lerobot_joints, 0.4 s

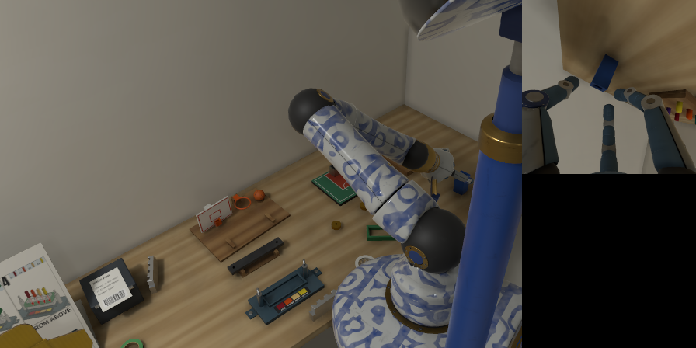R joints 8 64 -57 128 -19 -20 -2, 215 -472 81, -13 -72 -69, 98 -18 1, 45, tips 0 -56 147, 15 9 147, -15 8 146. Torso joints 575. Base. Camera -156 571 1002, 57 -52 -63, -75 -64 -15
{"j1.pos": 8.1, "j2.pos": 64.0, "j3.pos": -56.8, "j4.pos": 127.8, "j5.pos": -18.6, "j6.pos": -19.9, "j7.pos": -2.4, "grip.pos": 31, "thumb_x.pos": 0.0, "thumb_y.pos": -56.1, "thumb_z.pos": 146.5, "index_x.pos": 14.8, "index_y.pos": 8.8, "index_z.pos": 146.6, "middle_x.pos": -15.3, "middle_y.pos": 8.4, "middle_z.pos": 146.3, "t1.pos": 575.3, "forward.pos": 0.0, "left.pos": 0.0, "turn_left.pos": 0.0}

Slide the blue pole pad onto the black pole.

{"j1.pos": 10.2, "j2.pos": 66.2, "j3.pos": -55.9, "j4.pos": 126.3, "j5.pos": -18.3, "j6.pos": -21.6, "j7.pos": -2.4, "grip.pos": 24, "thumb_x.pos": 0.0, "thumb_y.pos": -50.1, "thumb_z.pos": 146.5, "index_x.pos": 10.8, "index_y.pos": 5.8, "index_z.pos": 146.6, "middle_x.pos": -11.3, "middle_y.pos": 6.5, "middle_z.pos": 146.3, "t1.pos": 575.3, "forward.pos": 0.0, "left.pos": 0.0, "turn_left.pos": 0.0}
